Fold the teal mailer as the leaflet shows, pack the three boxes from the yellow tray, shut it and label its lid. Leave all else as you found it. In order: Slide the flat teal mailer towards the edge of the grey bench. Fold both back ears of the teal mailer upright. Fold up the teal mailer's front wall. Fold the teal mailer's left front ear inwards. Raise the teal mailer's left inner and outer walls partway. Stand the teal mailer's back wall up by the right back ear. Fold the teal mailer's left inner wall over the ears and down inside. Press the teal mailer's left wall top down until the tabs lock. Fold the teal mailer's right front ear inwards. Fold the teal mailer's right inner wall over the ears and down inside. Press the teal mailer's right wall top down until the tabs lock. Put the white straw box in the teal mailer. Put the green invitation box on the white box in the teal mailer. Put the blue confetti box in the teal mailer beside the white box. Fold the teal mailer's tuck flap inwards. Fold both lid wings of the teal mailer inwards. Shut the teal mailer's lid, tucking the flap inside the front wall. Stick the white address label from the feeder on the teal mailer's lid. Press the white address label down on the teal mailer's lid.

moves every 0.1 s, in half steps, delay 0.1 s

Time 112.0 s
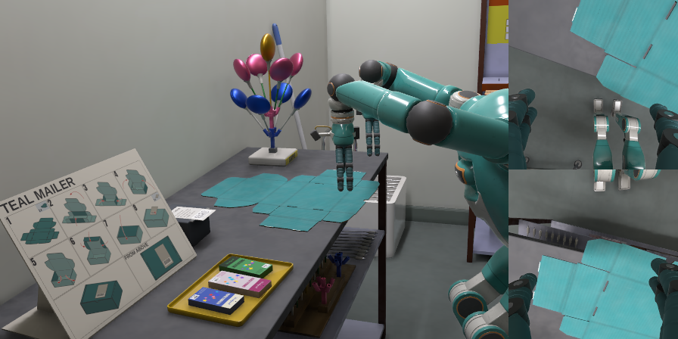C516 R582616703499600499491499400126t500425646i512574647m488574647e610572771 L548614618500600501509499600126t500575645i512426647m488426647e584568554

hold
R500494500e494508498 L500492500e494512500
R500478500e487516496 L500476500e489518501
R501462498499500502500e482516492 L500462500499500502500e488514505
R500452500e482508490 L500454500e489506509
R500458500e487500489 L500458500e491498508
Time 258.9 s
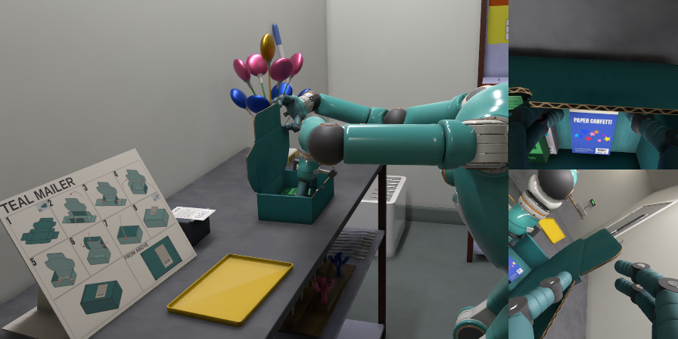C516 R511586690455501411458411520049t500466646i512532647m488533647e607605726 L522642644484598509463502407067t500543645i512459647m488458646e532579564

R481500460511506518500
R491500476513508525500e506510502 Li500493501
R496500486516508530500t500501500i500499500m500499500e514510509
R503500490519508533500t500507499i500494499m500495499e518514510
R505500491521510532500t500514497i500489498m500489498 Li500492501
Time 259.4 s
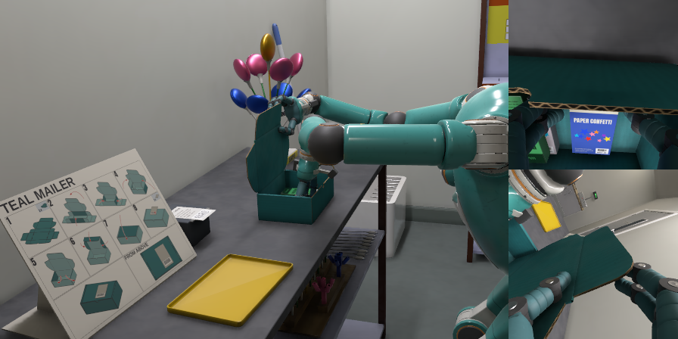C516 R509585684449502414481402509049t500466645i512533647m488532647e610608726 L522642644484598509463502407067t500543645i512459647m488458646e532579564

R505500491521510532500t500520495i500484497m500486497
R506500494523510533500t500518496i500485497m500490498
R506502494526512531500t500508498i500491498m500497499 Li500492501
R506504495525514529500t500500501i500496499m500504501
R506504495525516527500t500501501i500493500m500501502
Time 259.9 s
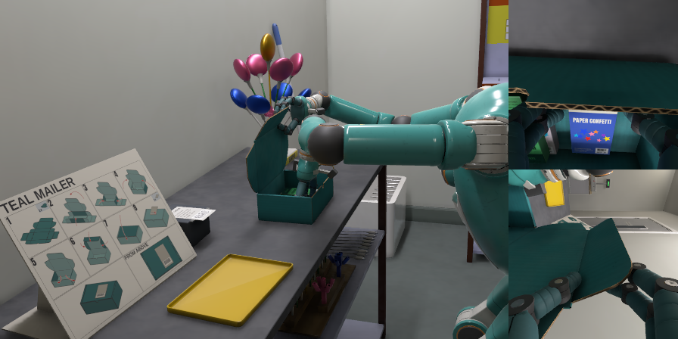C516 R511585682439504421508401488029t500478643i512527645m488521644e616612729 L522642643484598509463502407068t500543645i512458646m488458646e532579564

R506506495525516527500t500501500i500496500m500501501
R506506494527514527500i500499500m500498499
R504506495527514527500t500499499i500501499e526502512
R504508495528514525500t500498499i500503499m500501499
R506508494528512525500t500497500i500502500m500502500
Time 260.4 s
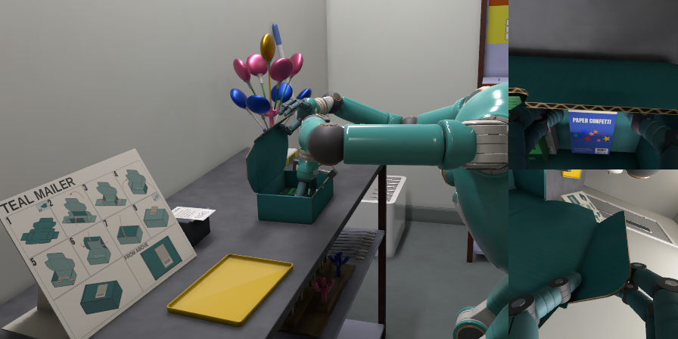C516 R513586680427506432528411463030t500478643i512529645m488520644e623613733 L522642643484598509463502407068t500543645i512458646m488458646e532579564

R504510493528510524500
R504510495531510522500
R502512494533510523500t500497501
R502514492531508522500t500496501i500498500
R502514492531508522500
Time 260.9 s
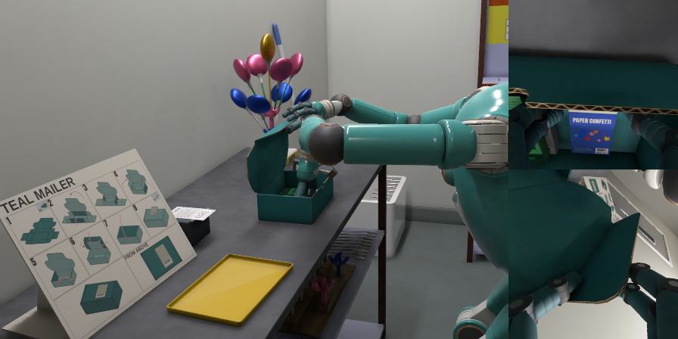C516 R514588678420506441540433438033t500477643i512531646m488522644e627612735 L522642643484598509463502407068t500543645i512458646m488458646e532579564

R500516494531508520500t500496501i500497500e512488510 Li500492501
R499520496531504520500e508492507 Li500492502
R499524496533500521500t500494502i500496501m500506502e508502502
R499530497533498521500
R497532501530498518500t500498502i500502501m500502502 Li500491501
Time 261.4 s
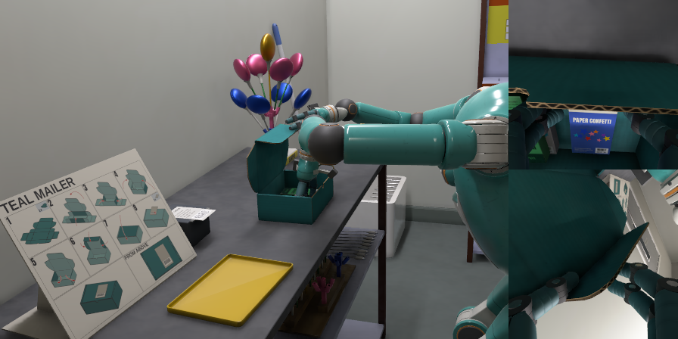C516 R515592677417506445549464421036t500474644i512528646m488526646e630612736 L522642643484598509463502407068t500543645i512458647m488458646e532579564

R495530503520498510500t500507499i500494499m500493499
R494526505t500519494i500485496m500483496
R494524506499500497500t500528487i500474491m500476491
R494520506t500524488i500475491m500480492
R493518508497500497500t500520490i500473491m500483494
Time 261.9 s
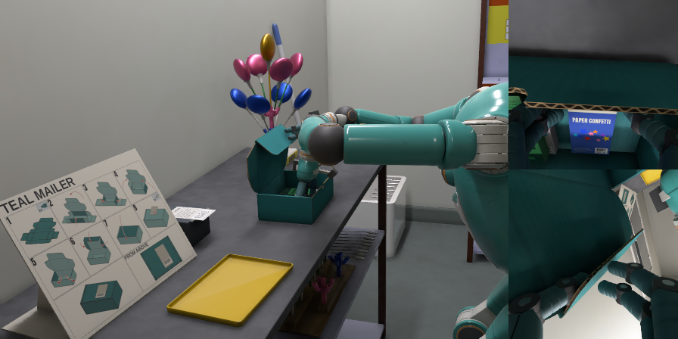C516 R515597678417506445552472419008t500491639i512523645m488508641e630615735 L522642643484598509463502407068t500543645i512458647m488458646e532579564

R495518509497502497500t500517492
R494522511497502495500t500518491m500486495
R494526511497502495500t500519490m500487495 Li500492501
Rt500516492i500483494m500489496
Rt500511494i500488495m500492497
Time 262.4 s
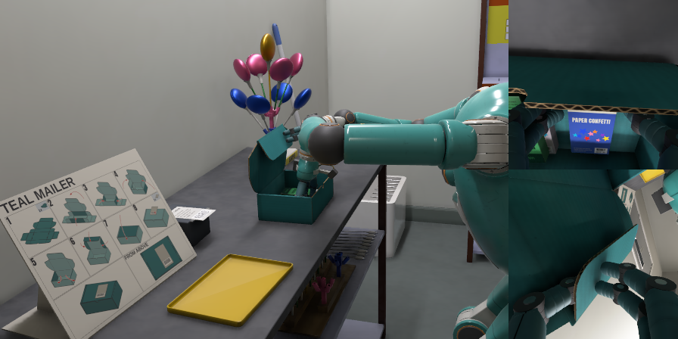C516 R514599678417504444552469420005t500491642i512516645m488509643e630617734 L522642643484598509463502407068t500543645i512457647m488458646e532579564

Rt500507497i500491498m500495499
Rt500503498i500495498m500498500
Rt500500499i500497499m500500501
R496516505t500499500i500498499m500501500
R497502501t500496501i500499500m500503501
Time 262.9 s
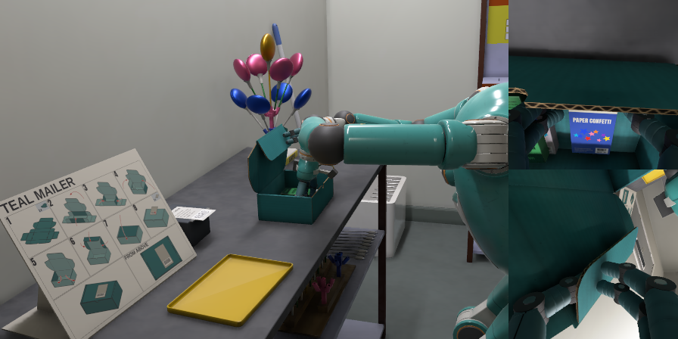C516 R514601679417506445551469420007t500490642i512517645m488511644e631617734 L522642643484598509463502407068t500543645i512458647m488458646e532579564

R501492498504500499500t500490503i500503501m500508502 Li500492501
R501488496506500502500t500488504i500505502m500511503
R501488496t500488503i500507502m500511502
R501488496504500501500t500492501i500507501m500508501
R501486496t500495500i500507500m500506500
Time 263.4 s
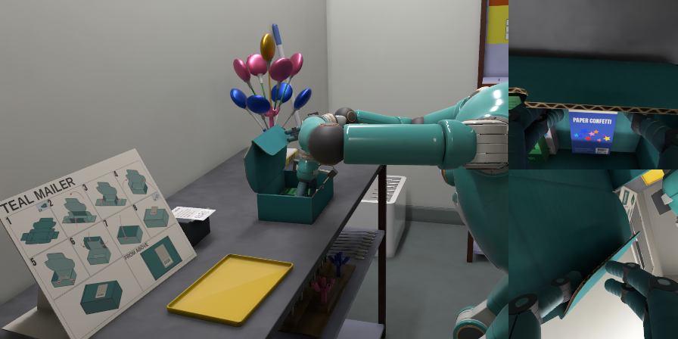C516 R515597678417507445551472419031t500476646i512524647m488523647e630614736 L522642643484598509463502407068t500543645i512458647m488458646e532579564

R501486498502500501500t500496500i500507500m500505500
R503484499496500499500t500497500
R504482501484502491500
R503480503472502483500t500496500i500504500m500504500
R506480508469502480500m500503500
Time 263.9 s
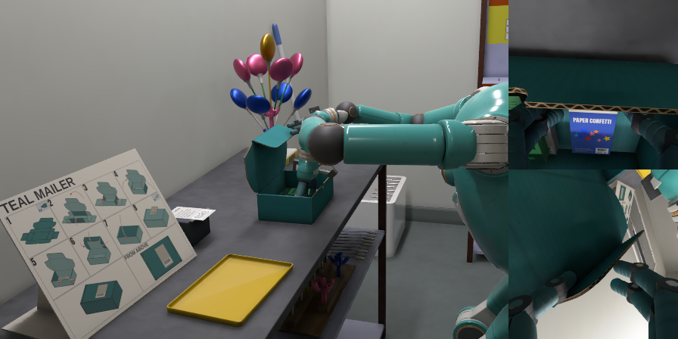C516 R516592678417506445548460422042t500471646i512532647m488528647e630612736 L522642643484598509463502407068t500543645i512458647m488458646e532579564

R508482513469502478500
R511486518469498478500
R514488523469492480500i500498500 L504508499495506503500t500499500i500498500m500501500
R516490528469490480500i500497500 L504480499498518506500t500493500i500504500m500505500
R518490529474490481500t500501500i500495500m500499500 L504448499501528509500t500486498i500512499m500511499
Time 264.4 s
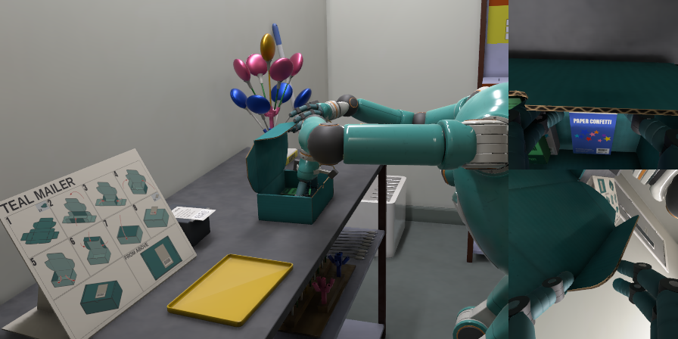C516 R519588683420506440540430440046t500469646i512533647m488530647e633612737 L523641643483598509458501409066t500542645i512457647m488459646e532578563

R521492527492490487500t500505499i500497499m500497499 L503424497505534512500t500475495i500521497m500519497
R524494524509488492500t500501500i500499500m500499500 L502420494505536512500t500500501i500501500m500501500
R528496525523484499500i500499500 L495424488505536510500t500507502i500497501m500496501
R527496527530484503500t500501500 L490432480505534510500t500510503i500495502m500494502
R523496533534484504500t500506499i500496499m500496499 L482444471505534510500t500503500
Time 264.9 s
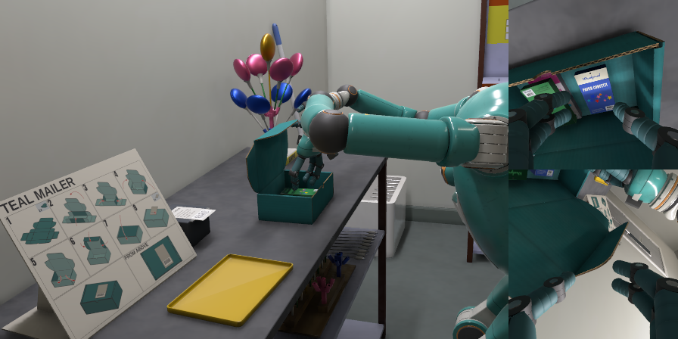C516 R527587690429517432543434438042t500470645i512530647m488529647e635609739 L522620641477595521431500428052t500535646i512465647m488465646e533569554

R518496535534484504500t500501500i500499500m500499500e497464510 L475456465505534510500t500499500i500501500
R509496530534482504500t500507498i500494499m500494499 L468466456506534508500t500492498i500505499m500505499
R502496528534482504500t500500501i500497500m500498500 L461472450506534508500t500496500i500505500m500505500
R495500530535484503500t500505499m500497499 L459476445507534511500t500492498i500507499m500507499e520494424
R493498536535484503500t500498501m500500501 L457474443507536511500t500500501i500501500m500501500
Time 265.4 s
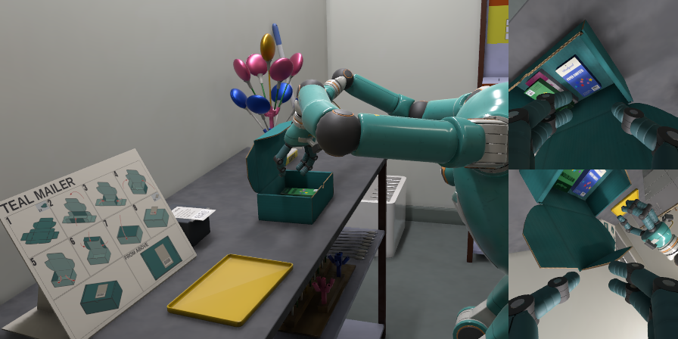C516 R529586699439537430556458428032t500476645i512525646m488525646e631600740 L513610629478591534411496454042t500529645i512470646m488470646e536566535

R495496536534484504500 L459474449505536510500t500496500i500503500m500503500
R495498536534484504500t500499501m500501501 L459476456505534510500t500489497i500509498m500509498
R494500534534484504500t500505499i500497500m500498499 L454470458507534511500t500499500i500503500m500503500
R492498531534484504500t500501500i500500501m500499500 L445464462507536511500t500493499i500506499m500506499
R491502522535484503500i500499500m500498500 L441456469505536510500t500504502i500498501m500498501
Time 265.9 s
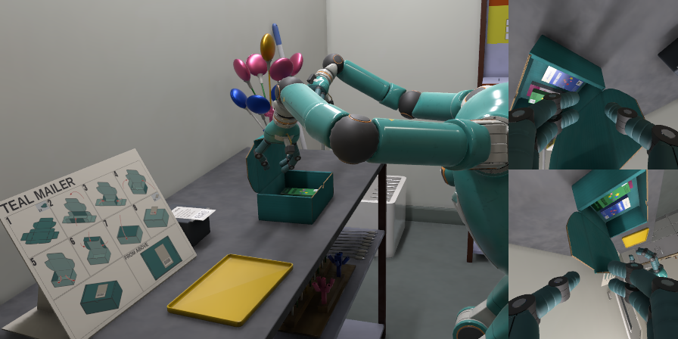C516 R528586708447557437569485429029t500478645i512524646m488524646e622591738 L500602617483587547402488485030t500523644i512476646m488476646e540567523

R488506513535484503500t500499500m500501500 L440454479505534510500t500500501i500500501m500500501
R481510500534486504500t500505499i500496499m500497499 L445458493507534511500t500492498i500507499m500507499
R476514490534484504500t500501500i500499500m500499500 L451470508507534511500t500498501i500504501m500504501
R474518483534484504500t500507498i500495499m500494499 L461488530505534510500t500499500i500501500m500501500
R473520479534484504500t500500501i500498501m500497501 L475502540503528509500t500491497i500507498m500507498
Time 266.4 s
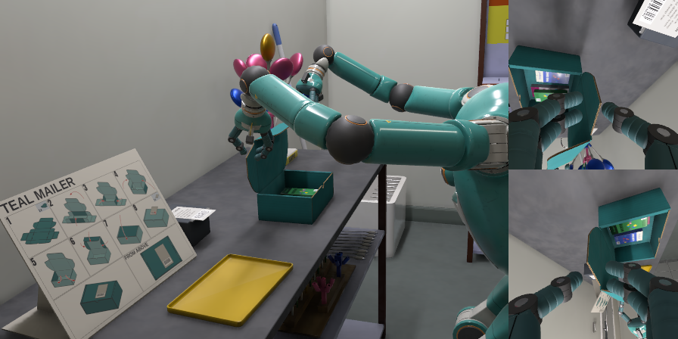C516 R523589708454574451579509439026t500479645i512522646m488522646e614585734 L486592617492582556404479517023t500520645i512480646m488480646e537569530

R474520477534484504500t500505499i500496499m500497499 L487506527t500501500i500501500m500501500
R479516479530486503500t500498502i500501501m500501501 Lt500503501i500500501m500500501
R489508488518492503500t500498501i500500501m500500501
Ri500501501m500500501
Li500499500
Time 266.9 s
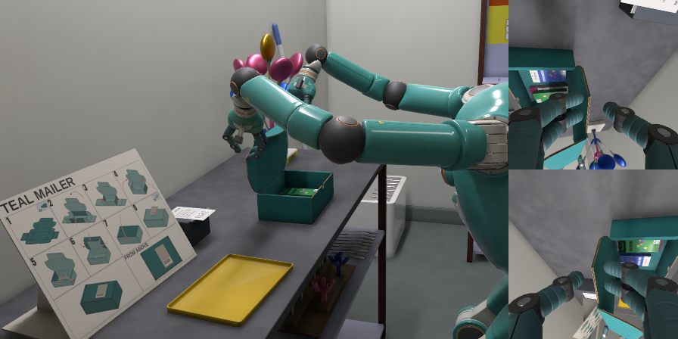C516 R518593705456582463584524451024t500480646i512520647m488520647e609583730 L485593620493582557405477522023t500521645i512481647m488481647e536569534

R500500500
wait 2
R501500498
R501500498
R501500498
Re503492503
